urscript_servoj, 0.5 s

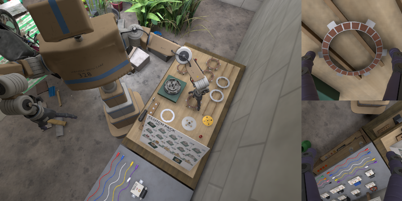R joints 144 27 -112 105 -84 46 72, 340 -227 1274, 0 0 -100, 0 100 0, 126, tips 0 -74 146, 0 74 147. L joints 78 52 -126 47 -49 23 -85, 370 589 872, 0 0 -100, 100 -1 0, 126, tips 0 78 144, 0 -77 145. Torso joints 628. Base. Camera 678 147 1961, -37 11 -92, 36 93 -4
servoj([2.5081, 0.4699, -1.9496, 1.8364, -1.4612, 0.8059, 1.2499]) # right
rq_move(0) # right
set_thumb([0.000, -0.074, 0.146]) # right
set_index([0.000, 0.074, 0.147]) # right
servoj([1.3565, 0.9161, -2.1952, 0.8129, -0.8482, 0.4033, -1.4856]) # left
rq_move(0) # left
set_thumb([0.000, 0.078, 0.144]) # left
set_index([0.000, -0.077, 0.145]) # left
set_torso([0.628])
set_base([0.000, 0.000, 0.0000])

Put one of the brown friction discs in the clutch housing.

rq_move(33) # left
set_thumb([0.000, 0.067, 0.147]) # left
set_index([0.000, -0.062, 0.149]) # left
set_base([0.000, 0.000, -0.0005])
